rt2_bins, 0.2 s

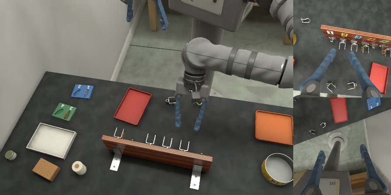R 327 -94 1162, 0 0 -100, 21 -98 0, 124. L 523 198 992, 46 19 -87, 37 -93 -1, 46. Camera 857 361 1762, -38 -38 -85, -58 81 -10

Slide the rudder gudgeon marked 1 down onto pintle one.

0 128 128 128 128 128 128 0 133 129 117 128 128 128 160
